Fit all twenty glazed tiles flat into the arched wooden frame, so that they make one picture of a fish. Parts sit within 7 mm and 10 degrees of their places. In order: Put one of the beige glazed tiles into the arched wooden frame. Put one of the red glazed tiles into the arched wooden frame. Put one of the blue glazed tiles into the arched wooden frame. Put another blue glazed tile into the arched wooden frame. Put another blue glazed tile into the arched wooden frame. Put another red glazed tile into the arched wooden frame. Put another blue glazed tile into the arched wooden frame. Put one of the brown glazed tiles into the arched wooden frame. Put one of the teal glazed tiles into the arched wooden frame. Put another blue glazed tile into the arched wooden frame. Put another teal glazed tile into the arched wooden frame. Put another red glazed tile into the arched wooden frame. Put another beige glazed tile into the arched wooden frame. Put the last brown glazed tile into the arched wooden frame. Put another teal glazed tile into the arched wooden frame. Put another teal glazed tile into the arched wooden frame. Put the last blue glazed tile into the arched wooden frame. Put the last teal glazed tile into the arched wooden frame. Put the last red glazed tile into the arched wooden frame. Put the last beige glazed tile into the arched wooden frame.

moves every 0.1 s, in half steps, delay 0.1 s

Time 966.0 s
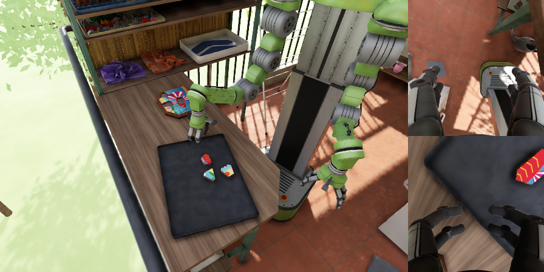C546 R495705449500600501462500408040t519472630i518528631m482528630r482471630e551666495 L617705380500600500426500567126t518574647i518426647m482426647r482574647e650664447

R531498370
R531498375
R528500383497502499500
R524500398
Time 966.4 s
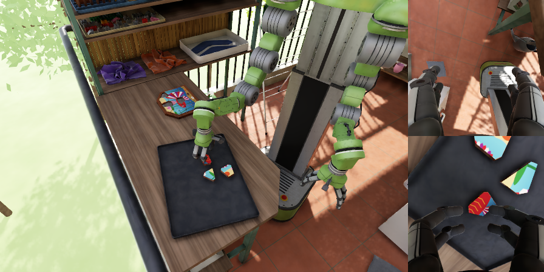C546 R502705423500600501461501408040t519472630i518528631m482528630r482471630e549659480 L617705380500600500426500567126t518574647i518426647m482426647r482574647e650664447

R520502416
R515506436
R510506454
R506506472
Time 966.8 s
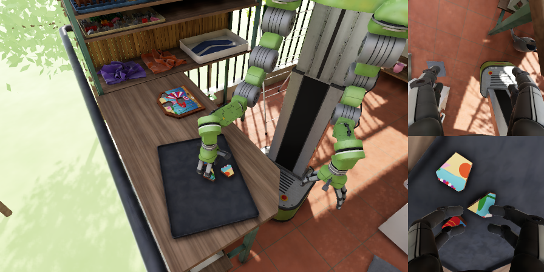C546 R505706408500600501461501408040t519472630i518528631m482528630r482471630e548653472 L617705380500600500426500567126t518574647i518426647m482426647r482574647e650664447

R503504487
R499502498
hold
hold
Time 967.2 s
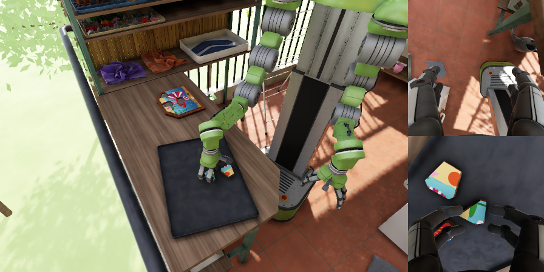C546 R506708404500600500461500408040t519472630i518528631m482528630r482471630e548651469 L617705380500600500426500567126t518574647i518426647m482426647r482574647e650664447

R501500502
hold
hold
hold
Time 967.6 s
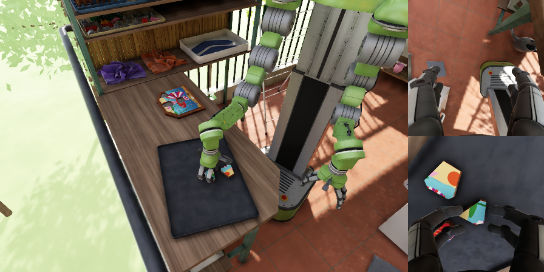C546 R506708404500600500461500408040t519472630i518528631m482528630r482471630e548651469 L617705380500600500426500567126t518574647i518426647m482426647r482574647e650664447

hold
hold
R500498504
hold
R499498503
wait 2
R499504503
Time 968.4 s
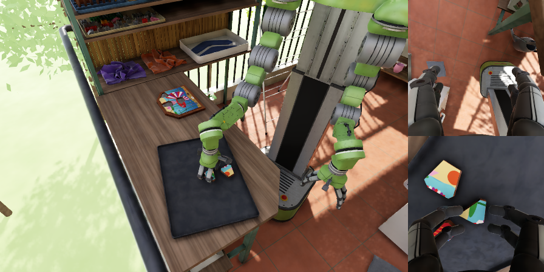C546 R506708404500600500461500408040t519472630i518528631m482528630r482471630e547651469 L617705380500600500426500567126t518574647i518426647m482426647r482574647e650664447

R497510504501502502500
R497514504
R499516503
R499516503
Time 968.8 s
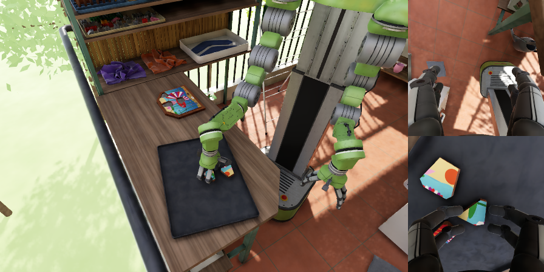C546 R505711404499600500460500408040t519472630i518528631m482528630r482471630e547651469 L617705380500600500426500567126t518574647i518426647m482426647r482574647e650664447

R501512502t500503500i500497500m500497500r500503500
Rt500505500i500495500m500495500r500505500
Ri500495500
Rt500503500i500495500m500495500r500505500
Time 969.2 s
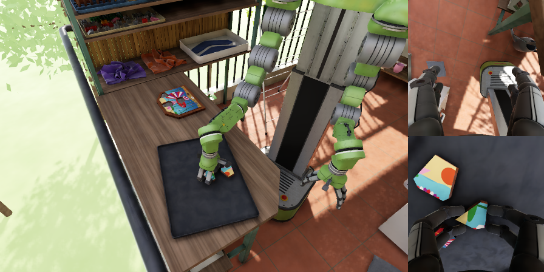C546 R505712404499600500460500408032t519476630i518525631m482524630r482475630e547651469 L617705380500600500426500567126t518574647i518426647m482426647r482574647e650664447

Ri500495500m500495500r500505500
Rt500502500i500498500m500495500r500502500
Rt500498500i500501500m500498500r500499500
Rt500501499i500495498m500496498r500505498
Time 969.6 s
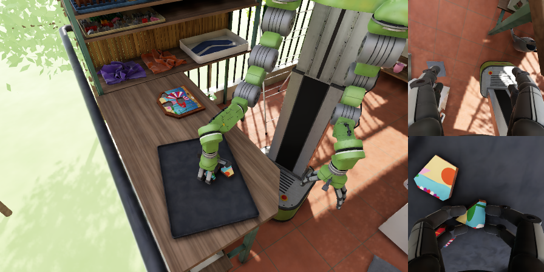C546 R505712404499600500460500408029t519477631i518522631m482521631r482477631e547651469 L617705380500600500426500567126t518574647i518426647m482426647r482574647e650664447

Rt500504498i500491496m500493496r500510496
Rt500505498i500490496m500492496r500510496
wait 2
R501498502
R501490502
R500480504
R497470508500496500500
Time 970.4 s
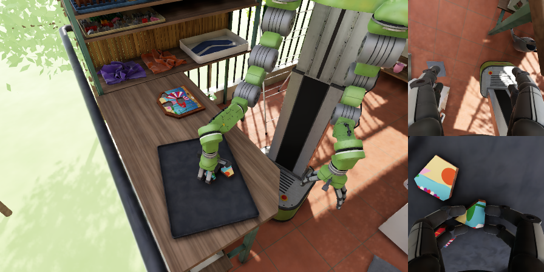C546 R505711404499600500460500408029t519477631i518521630m482520630r482477631e547651469 L617705380500600500426500567126t518574647i518426647m482426647r482574647e650664447

R494468519500490500500
R482470545500476500500
R468476574500462500500r500511495
R457486600500446500500t499506497i500490496m500490496r500512495
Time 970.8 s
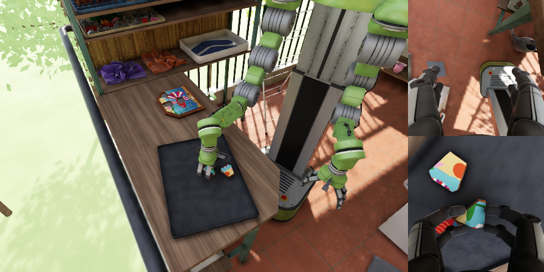C546 R503705410499600500471500404029t519477631i518521630m482520630r482477631e547655474 L618705380500600500426500567126t518574647i518426647m482426647r482574647e650664447

R449492616500436500500t499507496i500488495m500489495r500513494
R445498626502430499500
R444498627502430499500t500508496m500488494
R445500626503430501500
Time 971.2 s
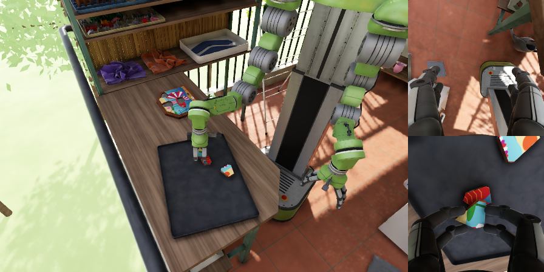C546 R494704430499600499509499400030t518476631i518522631m482521630r482478631e546660485 L617705380500600500426500567126t518574647i518426647m482426647r482574647e650664447

R445500626503430501500
R445500626503430501500
R444498627503430501500
R445500626503430501500
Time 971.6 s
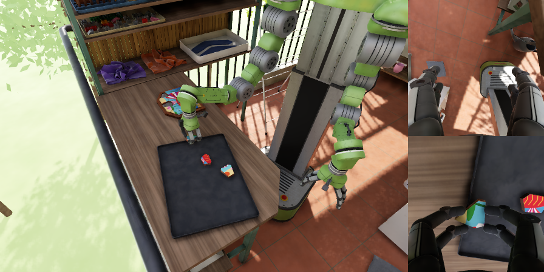C546 R480704458500600499560500420029t518476631i518521631m482521630r482478631e543662499 L617705380500600500426500567126t518574647i518426647m482426647r482574647e650664447

R446500628503428501500
R445498626503428501500
R445498626503430501500
R446498624501430502500
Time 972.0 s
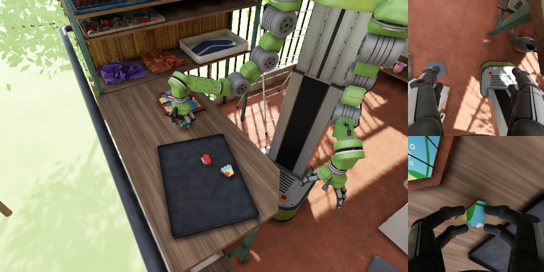C546 R470704481500600499588500453029t518476631i518521631m482521630r482478631e540661506 L617705380500600500426500567126t518574647i518426647m482426647r482574647e650664447

R447498626501430502500
R447498626503430501500
R445496626503430501500
R446496624501430502500
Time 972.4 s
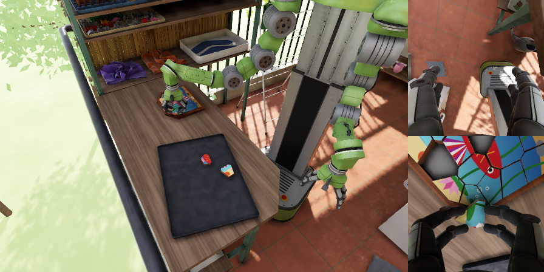C546 R457704509500600500600500506029t518476631i518521631m482521630r482478631e531656518 L617705380500600500426500567126t518574647i518426647m482426647r482574647e650664447

R447498621501432502500
R451500615501436502500
R456500603501440502500
R464502588501450502500
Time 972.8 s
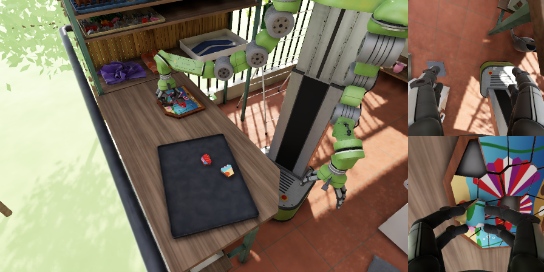C546 R446705534501600499586500551029t518476631i518521631m482521630r482478631e521648528 L617705380500600500426500567126t518574647i518426647m482426647r482574647e650664447

R469504572502458504500
R479506551502470504500
R486506534501480502500
R493506517501490502500
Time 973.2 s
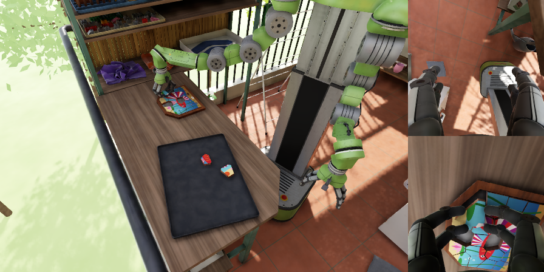C546 R440706547500600500570500572029t519476631i518521631m482521630r482478631e515642533 L617705380500600500426500567126t518574647i518426647m482426647r482574647e650664447

R497502508501494502500i500490495m500489495r500510495
R501500502t500507496i500491496m500490496r500509496
Rt500506496i500492497m500492496r500508497
hold
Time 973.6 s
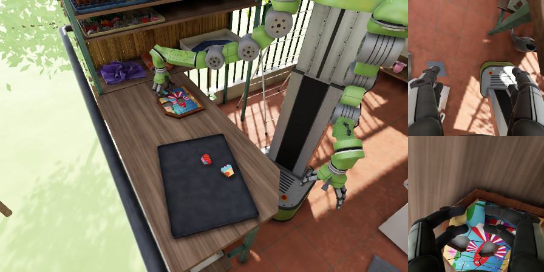C546 R439707549500600500567500574029t519476631i518521631m482521631r482478630e515641534 L617705380500600500426500567126t518574647i518426647m482426647r482574647e650664447

hold
hold
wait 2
R505496497
hold
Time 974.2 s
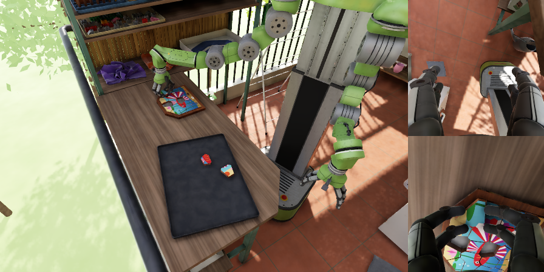C546 R439707549500600500567500574029t519476630i518521631m482521631r482478630e515641534 L617705380500600500426500567126t518574647i518426647m482426647r482574647e650664447

hold
hold
hold
R504498500500504500500
R504500500500508500500
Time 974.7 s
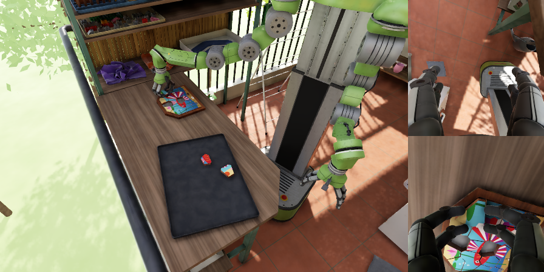C546 R439707548500600500567500574029t519476630i518521631m482521631r482478630e515641534 L617705380500600500426500567126t518574647i518426647m482426647r482574647e650664447

R505500497500508500500
R505500497500508500500
R505500497500506500500
R504504500
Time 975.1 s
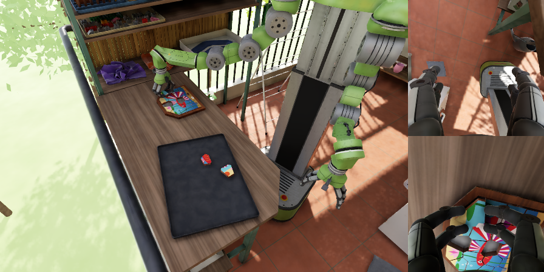C546 R440708548500600500571500570029t519476630i518521631m482521631r482478630e516642533 L617705380500600500426500567126t518574647i518426647m482426647r482574647e650664447

R504506500
R503508501
R502508499
R502508499
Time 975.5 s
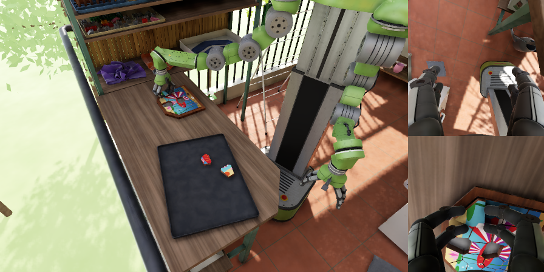C546 R440710548500600500572500570029t519476630i518521631m482521631r482478630e515642533 L617705380500600500426500567126t518574647i518426647m482426647r482574647e650664447

hold
hold
R503496501
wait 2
Rt500503498i500496498m500495498r500504499
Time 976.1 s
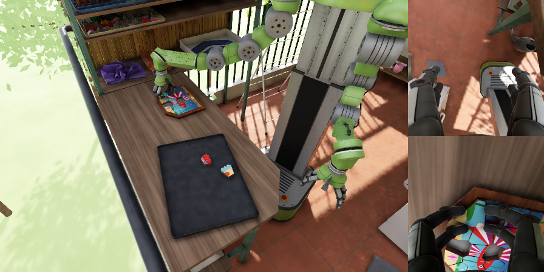C546 R440710548500600500572500570029t519476630i518521631m482521631r482478630e515643533 L617705380500600500426500567126t518574647i518426647m482426647r482574647e650664447

Rt500499500i500499500m500499500r500501500
Ri500501500m500501500r500499500
Rt500498500i500502500m500502500r500498500
Rt500497500i500503500m500503500r500497500
Ri500506500m500506500r500495500
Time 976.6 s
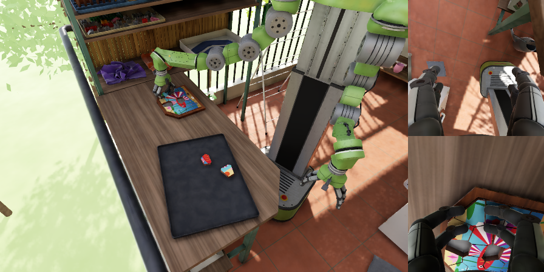C546 R440710548500600500572500570031t519475630i518522631m482521631r482478631e515643533 L617705380500600500426500567126t518574647i518426647m482426647r482574647e650664447

hold
Ri500503500
hold
Rt500501500
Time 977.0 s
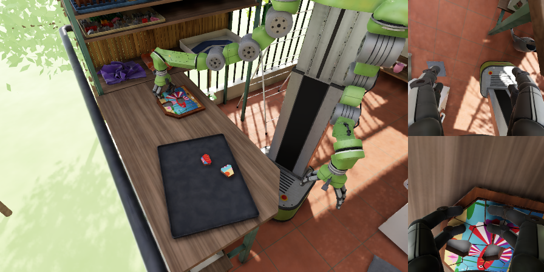C546 R440710548500600500572500570039t519472630i518527631m482527631r482473631e515643533 L617705380500600500426500567126t518574647i518426647m482426647r482574647e650664447

R504494500
R504488500
R504482496
R506478490500502500500
R515478472500504500500t500498500i500502500m500502500r500498500
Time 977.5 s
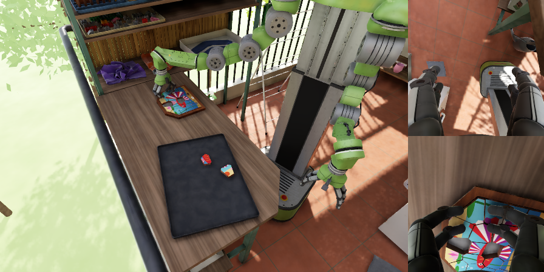C546 R440708547500600500572500570038t519473630i518527631m482527631r482473631e516643533 L617705380500600500426500567126t518574647i518426647m482426647r482574647e650664447

R529480447500506500500
R542488420500508500500i500502500
R551492398500510500500
R557496386499510498500
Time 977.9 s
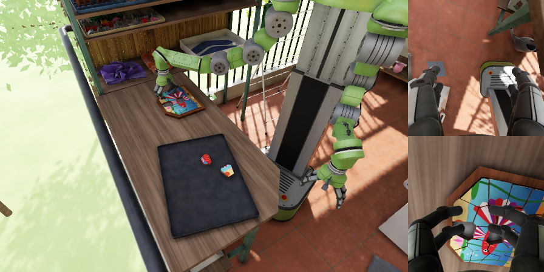C546 R445705538499600500574501567041t519471630i518529631m482529631r482471631e522648528 L617705380500600500426500567126t518574647i518426647m482426647r482574647e650664447

R559498382499510498500
R559498382499512498500
R559500382499512498500
R559500382499512498500
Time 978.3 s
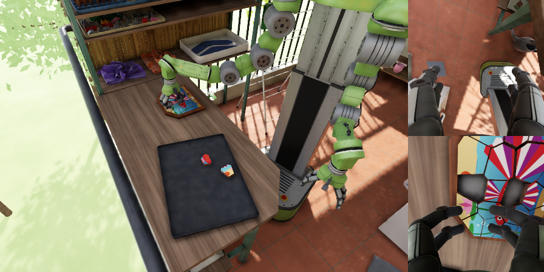C546 R456705515499600500579500561042t519471630i518529631m482529631r482471631e533655518 L617705380500600500426500567126t518574647i518426647m482426647r482574647e650664447

R559500382499512498500
R559498382499512498500
R557498383497510499500
R557498383498510501500
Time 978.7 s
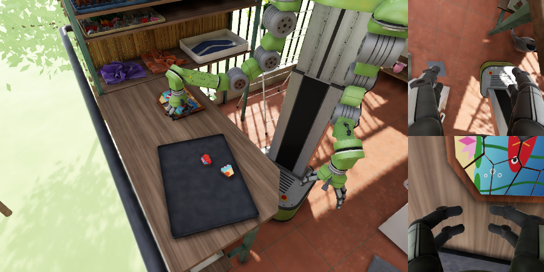C546 R470705488500600501585500553042t519471630i518529631m482529631r482471631e543660508 L617705380500600500426500567126t518574647i518426647m482426647r482574647e650664447

R558500385497510499500
R557500383499512498500
R557498383499512498500
R558498385500512500500
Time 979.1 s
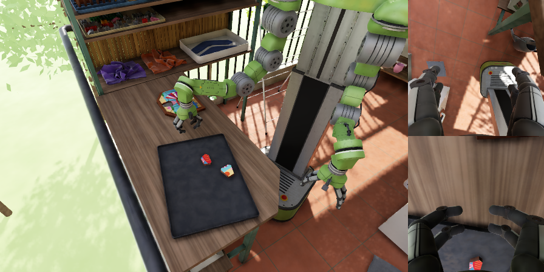C546 R482705464500600501589500546042t519471630i518529631m482529631r482471631e547661500 L617705380500600500426500567126t518574647i518426647m482426647r482574647e650664447

R557498386498510501500
R555500391497510499500
R551500398497510499500
R544502410497508499500
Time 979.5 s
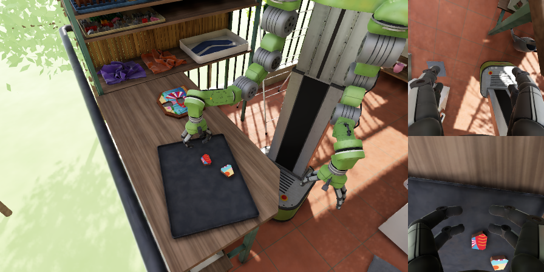C546 R493705441500600501592500539042t519471630i518529631m482529631r482471631e549660490 L617705380500600500426500567126t518574647i518426647m482426647r482574647e650664447

R538506425497508499500
R530508444
R521508462498504501500
R513506478
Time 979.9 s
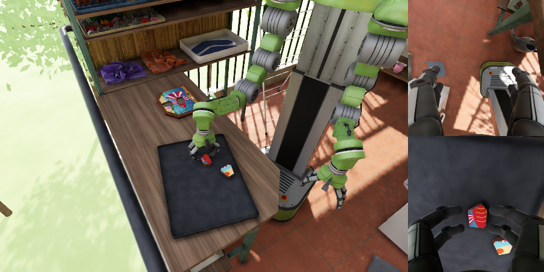C546 R500706427500600500594500535042t519471630i518529631m482529631r482471631e550658485 L617705380500600500426500567126t518574647i518426647m482426647r482574647e650664447

R506504490
hold
R501500502
hold
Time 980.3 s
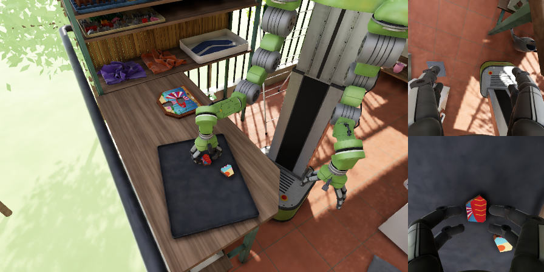C546 R502708424499600500594501534042t519471630i518529631m482529631r482471631e550658483 L617705380500600500426500567126t518574647i518426647m482426647r482574647e650664447

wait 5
R499500503
hold
hold
hold
R502504504
R502510504502502499500
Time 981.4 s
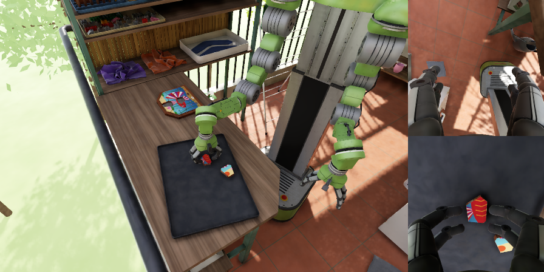C546 R502708424499600500594501534042t519471630i518529631m482529631r482471631e550658483 L617705380500600500426500567126t518574647i518426647m482426647r482574647e650664447

R502516504
R501516502
R502516504499500498500
R501510502t500504500i500497500m500497500r500503500
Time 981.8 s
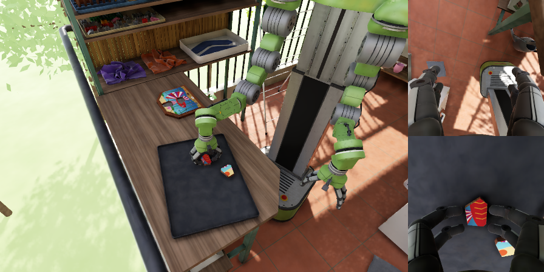C546 R502711425500600501594500534042t519471630i518529631m482529631r482471631e550659483 L617705380500600500426500567126t518574647i518426647m482426647r482574647e650664447

R501504502t500506500i500495500m500495500r500505500
Ri500495500m500495500r500505500
Ri500495500m500495500r500505500
Rt500497500i500500499m500499500r500505500
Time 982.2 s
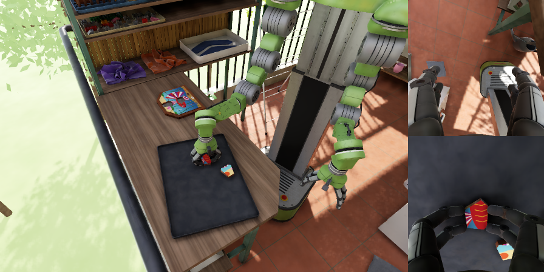C546 R502712425501600500594499534035t519475631i518526631m482526631r482475631e550659484 L617705380500600500426500567126t518574647i518426647m482426647r482574647e650664447

Rr500505500
Rt500500499i500497499m500497499r500502499
Rt500504498i500493498m500493497r500505497
Rt500504499
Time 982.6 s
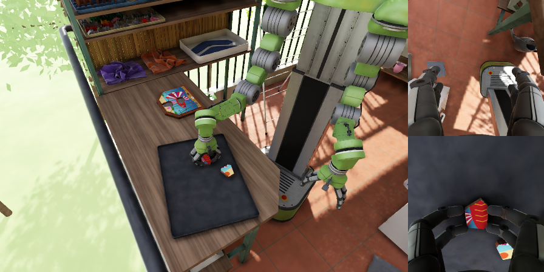C546 R502712425501600500594499534035t519474630i518525630m482525631r482478631e550659484 L617705380500600500426500567126t518574647i518426647m482426647r482574647e650664447

hold
R501498502t500503499i500493498m500493497r500507497
R501490502t500504499m500492497r500508497
R499480503t500505498i500492497m500491497r500509497
R497470508500504500500i500491496m500490496r500510496
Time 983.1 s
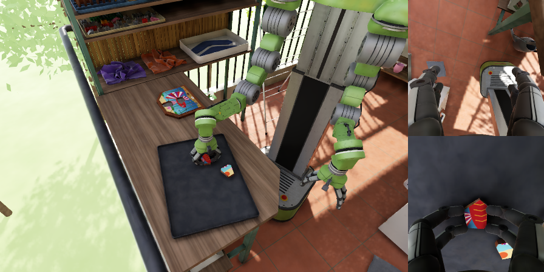C546 R502711425501600500594499534034t519474630i518524630m482524631r482477631e550659484 L617705380500600500426500567126t518574647i518426647m482426647r482574647e650664447

R497468520500514500500
R488472547500536500500t500507497i500489496m500489495r500511495
R475476575500558500500i500488495m500488495r500512494
R466486605500578500500
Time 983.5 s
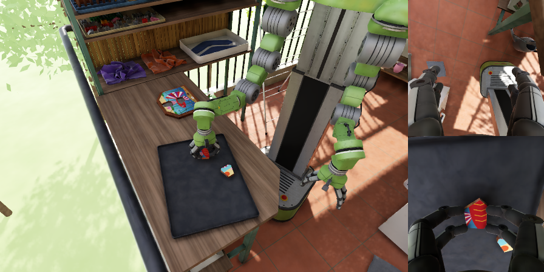C546 R499705433500600500599500511034t519474630i518524630m482524631r482477631e550660488 L617705380500600500426500567126t518574647i518426647m482426647r482574647e650664447

R461492623500592500500t500508496i500487494m500486494r500514493
R460498633502600499500
R460498633502602499500
R460500633502602499500
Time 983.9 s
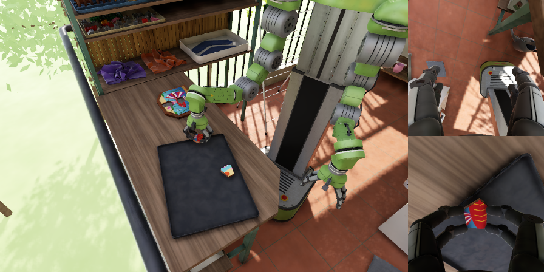C546 R490704459500600499585499447034t519474630i518524630m482524631r482477631e551664501 L617705380500600500426500567126t518574647i518426647m482426647r482574647e650664447

R458500634502602499500
R459500635502604499500
R459500635503602501500
R458498634503602501500
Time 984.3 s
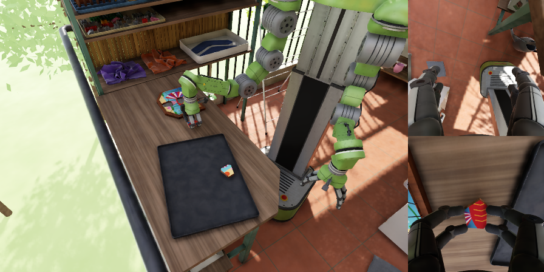C546 R481704486500600499528499404034t519474630i518524630m482524631r482477631e550667510 L617705380500600500426500567126t518574647i518426647m482426647r482574647e650664447

R458498634502602499500
R458498634502600499500
R461500630502598499500
R463500622503592501500
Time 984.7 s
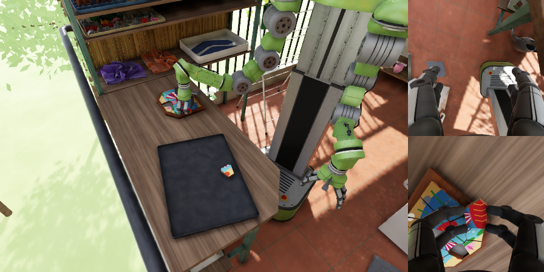C546 R472704512501600499458499409034t519474630i518524630m482524631r482477631e545666518 L617705380500600500426500567126t518574647i518426647m482426647r482574647e650664447

R467502611503586501500
R472504595503572501500
R478506576503558501500
R485506555503542501500
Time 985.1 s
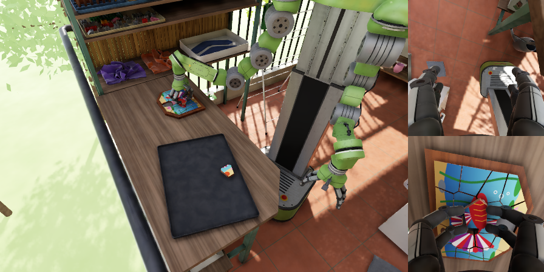C546 R466706532501600500418501443034t519474630i518524630m482524631r482477631e539665525 L617705380500600500426500567126t518574647i518426647m482426647r482574647e650664447

R491506536501530502500
R497506520501516502500
R498502510
R502500504500502500500
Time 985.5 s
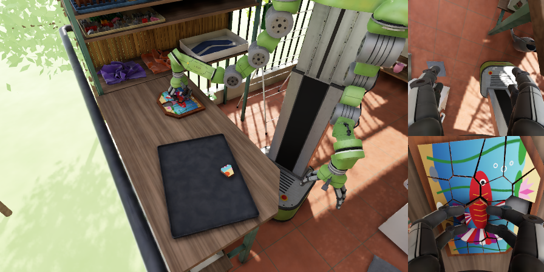C546 R464707538500600500411500455034t519474630i518524630m482524631r482477631e537664527 L617705380500600500426500567126t518574647i518426647m482426647r482574647e650664447

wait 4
R502498499
hold
R503500496
R502504495
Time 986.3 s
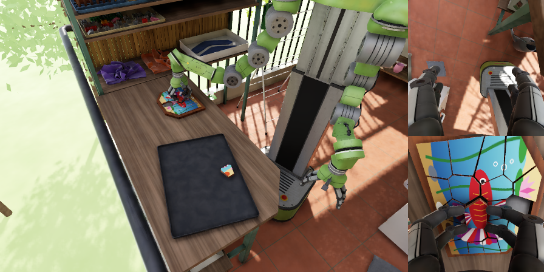C546 R464707538501600500410500456034t519474630i518524630m482524631r482477631e537664527 L617705380500600500426500567126t518574647i518426647m482426647r482574647e650664447

R503506496500502500500
R502506499r500514494
R503506501
R503508501
